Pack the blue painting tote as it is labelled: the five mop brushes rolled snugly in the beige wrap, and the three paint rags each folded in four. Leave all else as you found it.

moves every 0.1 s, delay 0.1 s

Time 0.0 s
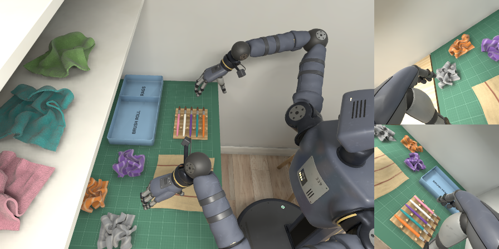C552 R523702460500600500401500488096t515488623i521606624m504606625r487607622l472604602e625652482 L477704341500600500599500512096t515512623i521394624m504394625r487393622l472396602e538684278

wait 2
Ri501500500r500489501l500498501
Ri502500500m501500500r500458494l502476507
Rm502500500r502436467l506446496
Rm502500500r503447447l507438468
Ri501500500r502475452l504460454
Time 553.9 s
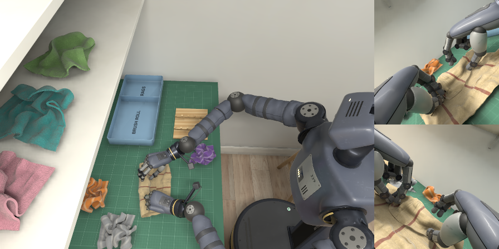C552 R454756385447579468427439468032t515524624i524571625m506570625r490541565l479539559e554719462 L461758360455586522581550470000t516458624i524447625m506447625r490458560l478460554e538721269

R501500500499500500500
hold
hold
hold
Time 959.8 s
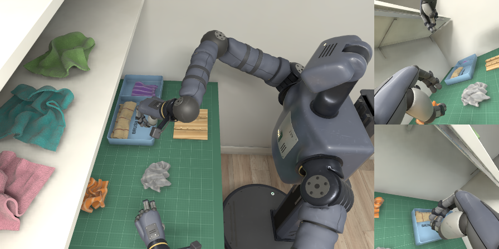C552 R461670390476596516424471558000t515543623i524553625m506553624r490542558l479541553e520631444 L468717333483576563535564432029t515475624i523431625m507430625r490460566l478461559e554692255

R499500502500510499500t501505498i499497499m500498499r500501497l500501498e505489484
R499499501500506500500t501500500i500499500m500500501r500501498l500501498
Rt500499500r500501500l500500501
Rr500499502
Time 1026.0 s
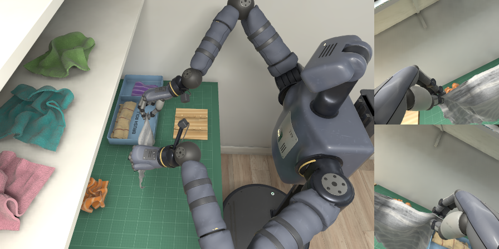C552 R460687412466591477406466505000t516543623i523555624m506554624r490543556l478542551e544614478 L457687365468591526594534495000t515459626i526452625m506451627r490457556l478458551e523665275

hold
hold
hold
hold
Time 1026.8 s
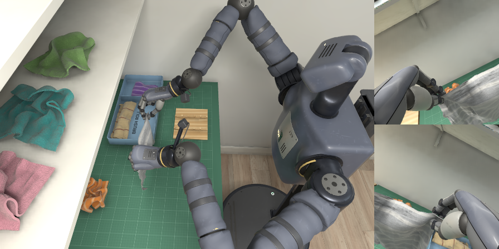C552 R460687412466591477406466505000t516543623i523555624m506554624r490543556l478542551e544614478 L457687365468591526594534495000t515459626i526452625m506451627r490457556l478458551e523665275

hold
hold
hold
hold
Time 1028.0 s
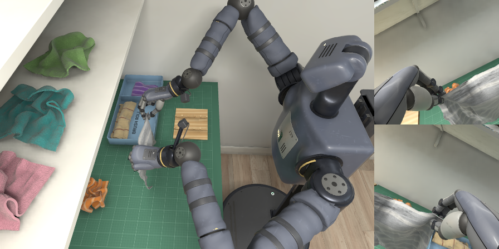C552 R460687412466591477406466505000t516543623i523555624m506554624r490543556l478542551e544614478 L457687365468591526594534495000t515459626i526452625m506451627r490457556l478458551e523665275

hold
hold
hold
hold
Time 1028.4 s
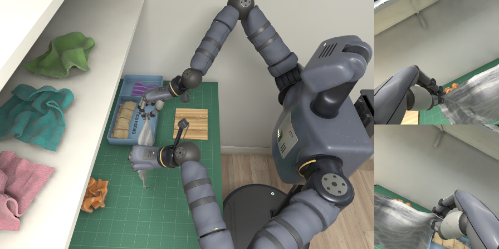C552 R460687412466591477406466505000t516543623i523555624m506554624r490543556l478542551e544614478 L457687365468591526594534495000t515459626i526452625m506451627r490457556l478458551e523665275

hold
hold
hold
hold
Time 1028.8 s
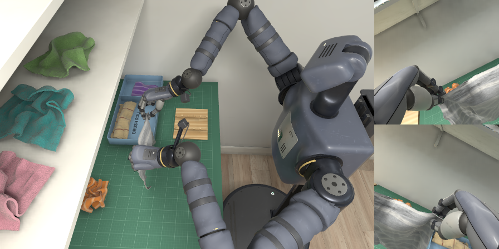C552 R460687412466591477406466505000t516543623i523555624m506554624r490543556l478542551e544614478 L457687365468591526594534495000t515459626i526452625m506451627r490457556l478458551e523665275

R506502499500501499500e499505506 L505502499500501500500
R513504498500502499500e498510511 L509504497500502500500
R516505498500502500500e498513512 L511505496500502500500
R515505497500502500500e497514511 L511505497500502499500
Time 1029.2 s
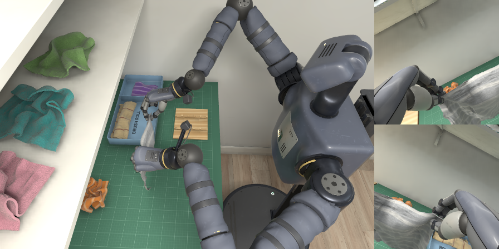C552 R463688412466591478406466506000t516543623i523555624m506554624r490543556l478542551e543616480 L459688364469591526594534494000t515459626i526452625m506450627r490457556l478458551e524665274

R515505497500502499500e497514510 L511505497500502499500
R515505497500502499500e497514510 L510505497500502499500
R515505497500502499500e496515509 L511505497500502499500
R515505498500503499500e496514507 L511504497500503499500
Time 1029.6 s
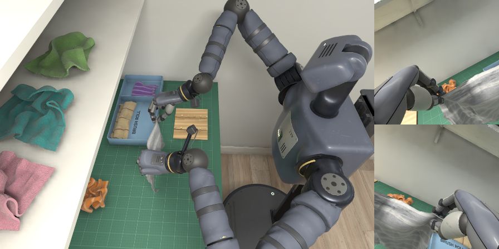C552 R470690410466592479406467509000t516543623i523555624m506554624r490543556l478542551e542622485 L464690363471592527594533491000t515459626i526452625m506450627r490457556l478458551e526666271

R515505498e497508503 L511504496
R514505497500502500500 L511505497500502500500
R514504497500502500500 L511505497500503500500
R515505497500502499500 L511505497500503499500
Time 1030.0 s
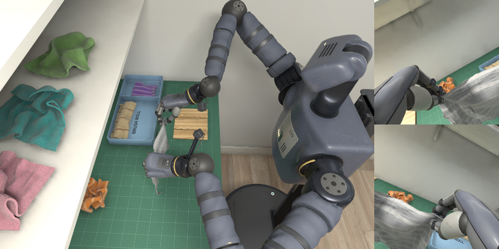C552 R476692410466592480406468513000t516543623i523555624m506554624r490543556l478542551e541625487 L469692362472592528594532487000t515459626i526452625m506450627r490457556l478458551e529667268

R515505498500503499500 L510505497500502499500
R515505498500503499500 L510505497500502499500
R515505497500502499500 L511505497500502499500
R514505497500502499500 L510504497500502499500
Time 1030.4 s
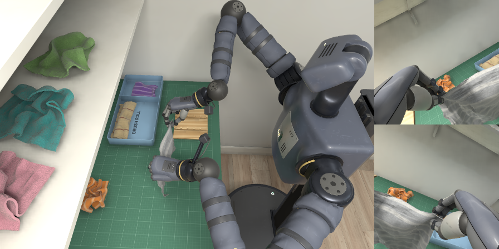C552 R482694409466592481406469517000t516543623i523555624m506554624r490543556l478542551e540626486 L474695360474592529594531484000t515459626i526452625m506450627r490457556l478458551e532668265

R509503498 L506503498
L502501499500501500500
L500500500
hold
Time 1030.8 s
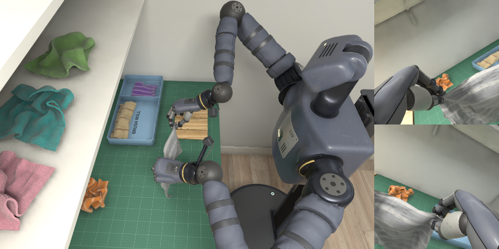C552 R485695408466592482407469518000t516543623i523555624m506554624r490543556l478542551e539626485 L476696359475592530593531482000t515459626i526452625m506450627r490457556l478458551e534668263

hold
hold
hold
hold
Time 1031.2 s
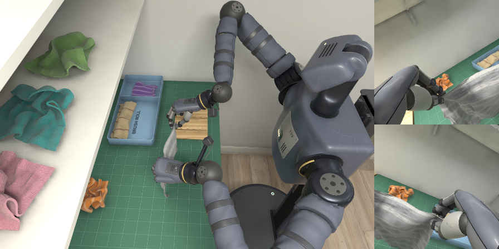C552 R485695408466592482406469518000t516543623i523555624m506554624r490543556l478542551e539626485 L476696359475592530594531482000t515459626i526452625m506450627r490457556l478458551e534668263

hold
hold
hold
hold
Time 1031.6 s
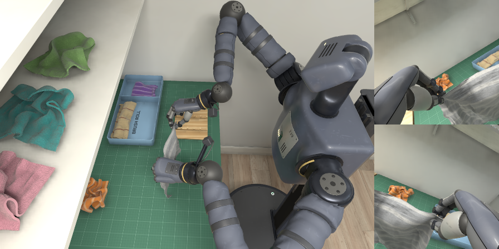C552 R485695408466592482406469518000t516543623i523555624m506554624r490543556l478542551e539626485 L476696360475592530594531482000t515459626i526452625m506450627r490457556l478458551e534668263

hold
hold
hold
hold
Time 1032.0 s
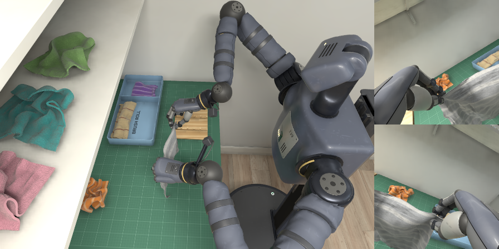C552 R485695408466592482406469518000t516543623i523555624m506554624r490543556l478542551e539626485 L476695360475592530594531482000t515459626i526452625m506450627r490457556l478458551e534668263

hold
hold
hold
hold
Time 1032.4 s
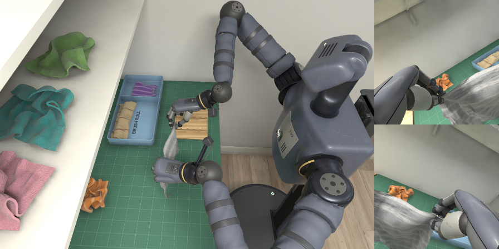C552 R485695408466592482406469518000t516543623i523555624m506554624r490543556l478542551e539626485 L476695360475592530594531482000t515459626i526452625m506450627r490457556l478458551e534668263

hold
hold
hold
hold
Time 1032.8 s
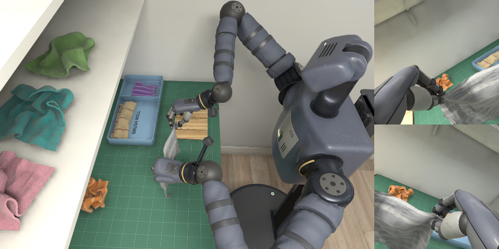C552 R485695408466592482406469518000t516543623i523555624m506554624r490543556l478542551e539626485 L476696360475592530594531482000t515459626i526452625m506450627r490457556l478458551e534668263

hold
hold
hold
R502505499e499499497 L502505499
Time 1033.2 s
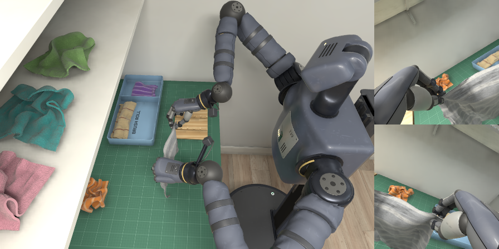C552 R485695408466592482406469518000t516543623i523555624m506554624r490543556l478542551e539626485 L476696360475592530594531482000t515459626i526452625m506450627r490457556l478458551e534668263

R504510499500500499500 L504510499499500499500
R505512498 L505512498
R505512498500500499500 L505512498500500499500
R505513498 L505513498500500498500
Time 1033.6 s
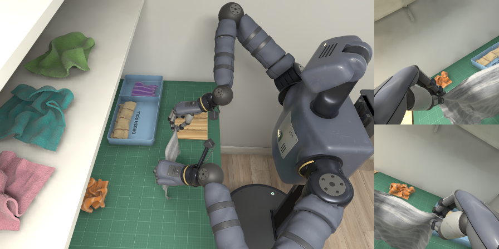C552 R487700407467593482406470518000t516543623i523555624m506554624r490543556l478542551e538627483 L477700359476593529594530482000t515459626i526452625m506450627r490457556l478458551e535670263

R504512498500500499500 L504512499
R500512499 L501512500
R496512500500500499500e494506498 L497512500
R492511502e495506497 L492511501
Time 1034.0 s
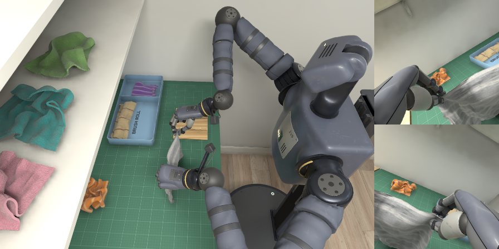C552 R488705407468593482406472518000t516543623i523555624m506554624r490543556l478542551e535630482 L479705358478593529594528482000t515459626i526452625m506450627r490457556l478458551e536672262

R489509502500500501500e496506499 L488509502
R487508503 L487508503500500501500
R487508503500500501500e496514504 L487508503
R488508502500500501500e495520506 L488508502500500501500
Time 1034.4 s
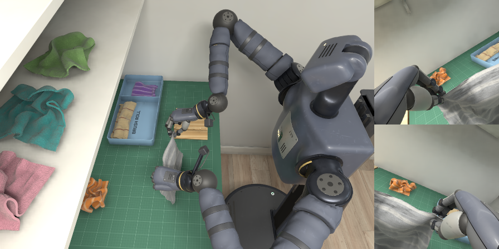C552 R483709408468593482406471518000t516543623i523555624m506554624r490543556l478542551e533633482 L473709359477593529594529482000t515459626i526452625m506450627r490457556l478458551e535674264

R488508502 L488508502500500501500
R488508503500500501500 L488509502500500502500
R488508502500500502500 L488509502
R488509502 L488509502501500501500e495502506
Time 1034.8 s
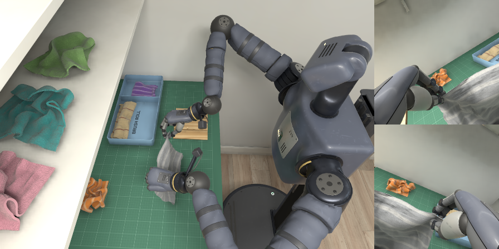C552 R477713409467593482406470518000t516543623i523555624m506554624r490543556l478542551e531639484 L468713360475593529594530482000t515459626i526452625m506450627r490457556l478458551e533676266

R488510502500500501500 L488509503
R489510502 L488509502
R489510502500500501500 L489510502500500501500
R489510502 L489510502
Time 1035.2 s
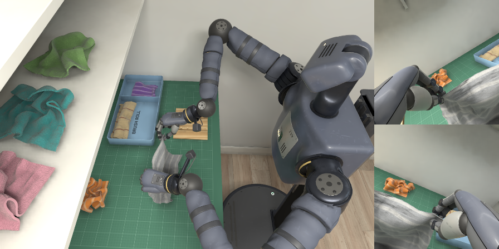C552 R472717409465592482407468518000t516543623i523555624m506554624r490543556l478542551e530643483 L463717361475592530593531482000t515459626i526452625m506450627r490457556l478458551e531678268

R489510502500500501500e498517505 L489510502500500501500
R488509503 L489509502
R489510503500500501500 L489510503500500501500
R489509502 L489510502
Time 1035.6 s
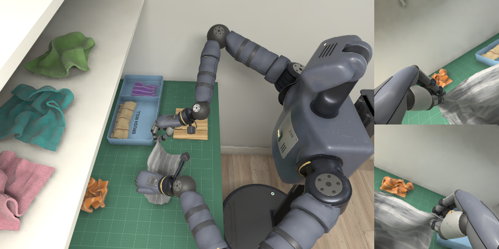C552 R467721411464592482407467518000t516543623i523555624m506554624r490543556l478542551e528649484 L458721362474592530593532482000t515459626i526452625m506450627r490457556l478458551e529680270

R489510502500500501500 L489510501
R489509502 L489509502501500501500
R489510502500500501500 L489510502
R489510502 L489510502500499501500
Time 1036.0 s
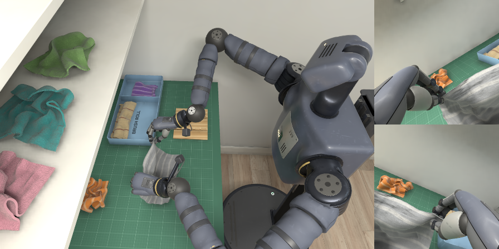C552 R462726411464591482407466518000t516543623i523555624m506554624r490543556l478542551e527652483 L453726363473591530593533482000t515459626i526452625m506450627r490457556l478458551e528683273

R489511502500500501500 L489510502500499502500
R490511502 L489510502
R490510502500500502500e496505494 L490511502500500501500
R490510502e496505494 L490511502500500502500e496502506
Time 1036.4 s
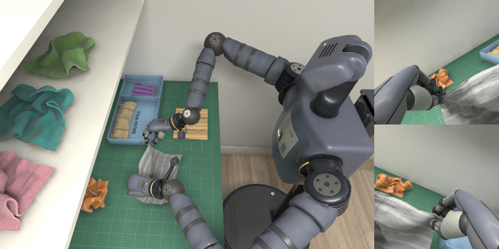C552 R457730412462591482408465517000t516543623i523555624m506554624r490543556l478542551e526656482 L448730364471591530592535483000t515459626i526452625m506450627r490457556l478458551e526686276

R489510502501500501500 L490511502e497503506
R489511502501501501500 L489509502
R491510502 L490510502500500501500
R495506501500500501500 L494506501
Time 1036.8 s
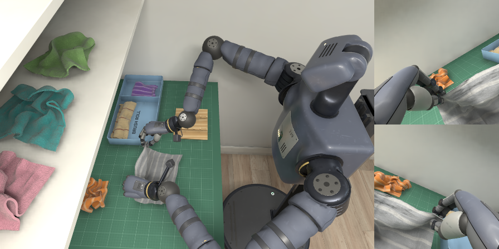C552 R453735413461590483409463518000t516543623i523555624m506554624r490543556l478542551e524659480 L443735365470590530592536483000t515459626i526452625m506450627r490457556l478458551e525688279

L499502500
hold
hold
R500500500
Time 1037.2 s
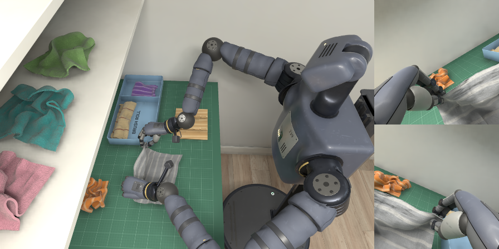C552 R452736413460590483409463517000t516543623i523555624m506554624r490543556l478542551e524660479 L442736365469590530591537483000t515459626i526452625m506450627r490457556l478458551e524689280

hold
R503501500 L503501500
R508502499 L508502500
R512504499 L512504499
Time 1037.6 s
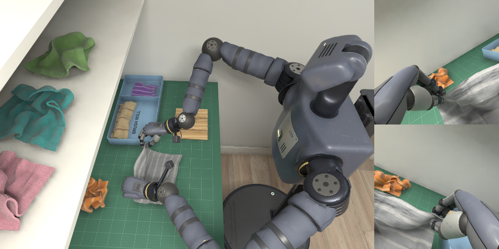C552 R452736413460590483409463517000t516543623i523555624m506554624r490543556l478542551e524660479 L443737365469590530591537483000t515459626i526452625m506450627r490457556l478458551e525689280

R513504499 L513505499
R513504499e504511508 L513504499
R513504499e505513508 L513504499
R513505499 L513505499
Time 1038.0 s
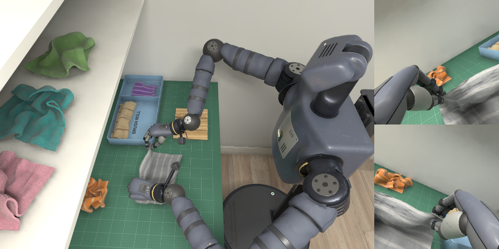C552 R458738413460590483409463518000t516543623i523555624m506554624r490543556l478542551e525663481 L449738365469590530591537483000t515459626i526452625m506450627r490457556l478458551e527691278

R513504499500500499500 L513504499500500499500
R513504499 L513504498
R513504499500500499500 L513504498500500499500
R513505498 L513504499
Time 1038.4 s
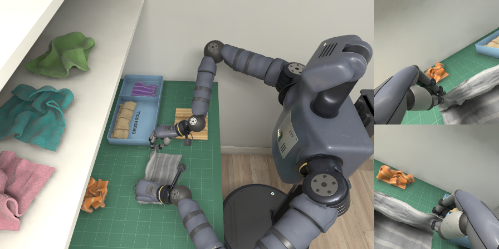C552 R464740412461590483409464518000t516543623i523555624m506554624r490543556l478542551e526666483 L454740364470590530592536483000t515459626i526452625m506450627r490457556l478458551e530693275

R513505498499500499500 L513504499500500499500
R513504498e501501502 L513504498
R512503499500500499500 L512504498500500499500e504498494
R513504498 L513504499
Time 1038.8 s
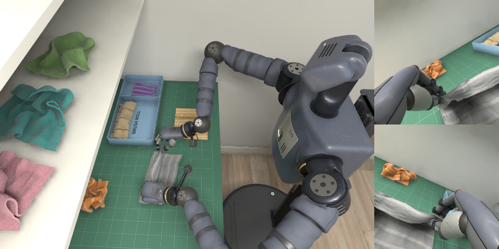C552 R469742412462591482408465518000t516543623i523555624m506554624r490543556l478542551e527668484 L460742363471591530592535483000t515459626i526452625m506450627r490457556l478458551e532695273

R513504498500500499500 L513504498
R510503499 L510503499500500499500
hold
L501500500
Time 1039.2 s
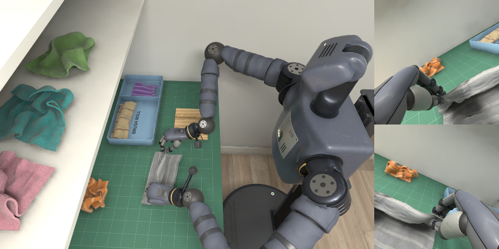C552 R474743411463591483408466518000t516543623i523555624m506554624r490543556l478542551e527669484 L465743363472591530592534483000t515459626i526452625m506450627r490457556l478458551e534695271

R500500500
hold
R501500500
R503503500500500502500 L503503500500500502500
R506506501501500504500 L506506501500500504500
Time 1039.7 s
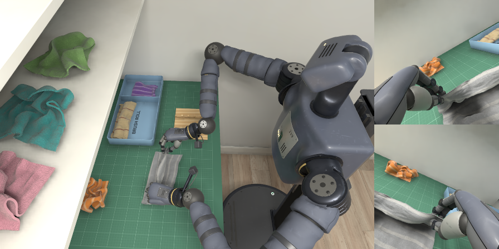C552 R474743411463591483408466518000t516543623i523555624m506554624r490543556l478542551e527669484 L465743363472591530592534483000t515459626i526452625m506450627r490457556l478458551e534695271

R509508501501500505500 L509508501501500506500
R509508500501500506500 L509508501501500506500
R509509500501500506500e504520501 L509508501501500506500
R509508501501500506500e506521503 L509508501501500506500
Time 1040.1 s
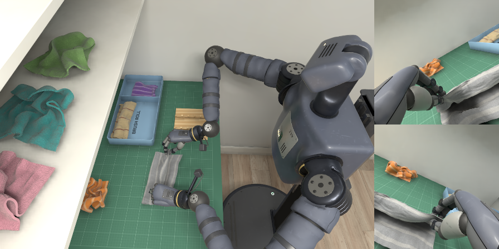C552 R477746411456589484410459517000t516543623i523555624m506554624r490543556l478542551e527674484 L468747363465589531590541483000t515459626i526452625m506450627r490457556l478458551e538699270

R509508502501500506500 L509509501501500506500
R508508501501500506500 L508509501501500506500
R507509500501500506500 L507509500502500505500
R506509500501500505500e504516499 L506508500501500505500
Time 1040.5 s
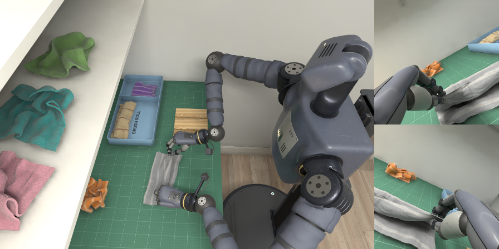C552 R480750412449585485414451517000t516543623i523555624m506554624r490543556l478542551e529682484 L471750363457585532586549484000t515459626i526452625m506450627r490457556l478458551e542705270

R505509500501500504500e506517501 L505508500501500505500
R504508501501500504500e506516501 L505509501501500504500
R504508501501500505500e505515499 L504509501501500504500
R504508500500500505500e503512497 L504508501501500504500
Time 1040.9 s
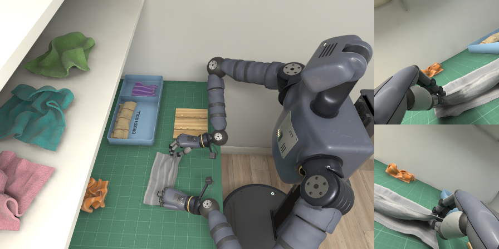C552 R482753412443581487418445516000t516543623i523555624m506554624r490543556l478542551e531689484 L473754364452581534582555485000t515460626i525452625m506451627r490457556l478458551e546709270

R504509500500500504500e503511497 L504509500501500505500
R505509500501500504500e505513499 L504509500501500505500
R503506500501500503500e505511500 L503506500
Re502505500 L502502500500500501500
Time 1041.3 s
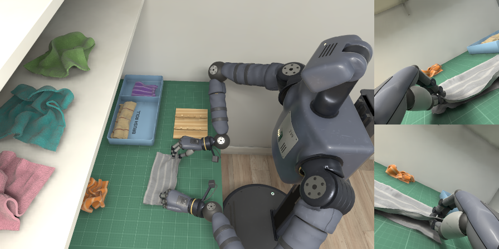C552 R484757412438577487422439515000t516543623i523555624m506554624r490543556l478542551e533694483 L475757364446577535578561486000t515460626i525452625m506451627r490457556l478458551e550713272

hold
R500500500 L500500500
hold
Lr499500500
R500499500t500505498i500497499m500498499r500500501l501499501 Lt501485495i497505498m500506496r499500501l501501501
